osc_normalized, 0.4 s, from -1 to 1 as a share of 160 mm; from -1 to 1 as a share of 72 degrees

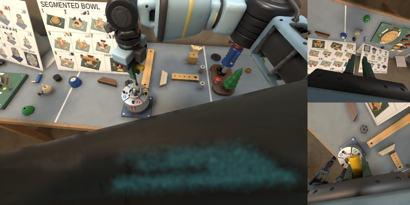R 448 -37 176, 0 0 -100, 73 -68 0, 18. L 467 380 315, 58 -1 -82, 30 94 19, 21. Base. Head -15 60. Camera 109 -17 541, 48 -13 -87, -26 -97 0

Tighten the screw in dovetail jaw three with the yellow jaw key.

[0.000, 0.000, 0.000, 0.000, 0.000, -0.239, 1.00, 0.000, 0.000, 0.000, 0.000, 0.000, 0.000, 0.61, 0.000, 0.000, 0.000, 0.000, 0.000]
